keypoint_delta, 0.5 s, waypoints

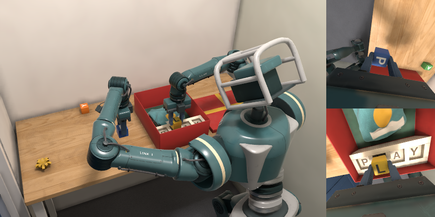R 72 904 1079, -1 100 -1, 91 1 40, 39. L -151 849 962, 0 100 0, -39 0 92, 39. Base. Camera 1033, 1 61 79, 100 -2 0

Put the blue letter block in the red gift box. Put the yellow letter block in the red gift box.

R500506499505500505494499500 L500500500503500494498500505 B500500500
